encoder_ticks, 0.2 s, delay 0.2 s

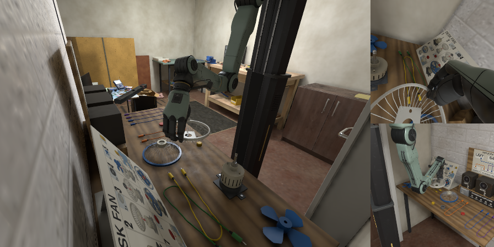R joints -30 10 105 16 -81 -25, 508 333 974, 1 0 -100, 54 84 0, 0, tips 20 48 148, 27 66 150, 5 63 150, -16 60 146. Torso joints 773. Camera 653 840 1301, -27 -85 -46, -96 29 3
1703,2165,3238,2227,1125,1766,0,20,48,148,27,66,150,5,63,150,-16,60,146,773

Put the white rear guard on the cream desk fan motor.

1603,2199,3220,2236,1108,1768,0,22,83,130,26,43,139,6,52,144,-16,60,146,773
